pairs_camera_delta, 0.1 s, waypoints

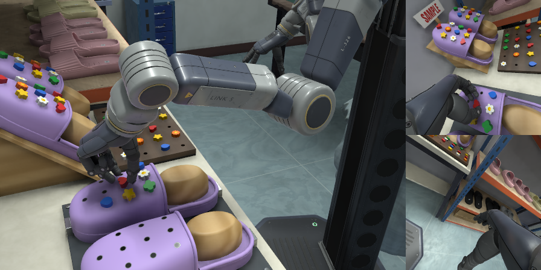R 197 -195 1332, -1 86 51, -100 4 -9, 96, tips 15 -12 123, 21 106 124, 4 106 125, -13 107 122, -28 104 102. L -139 68 715, 13 82 56, 90 13 -41, 20, tips 16 -29 124, 24 -64 125, 6 -64 125, -10 -41 61, -22 -40 55. Base. Camera 523, 1 -86 -51

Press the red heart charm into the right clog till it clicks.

R: position x=+1 y=+1 z=+0 rotation rx=+0.0 ry=+0.0 rz=-0.3 | L: position x=-15 y=-11 z=-1 rotation rx=+1.6 ry=-2.2 rz=+2.7 grip=+9 thumb thumb_x=-1 thumb_y=+4 thumb_z=+0 index index_x=-1 index_y=-4 index_z=+0 middle middle_x=+0 middle_y=-5 middle_z=+0 ring ring_x=+0 ring_y=+0 ring_z=+2 little little_x=+1 little_y=+0 little_z=+5 | base forward=+0 left=+0 turn_left=+0.0
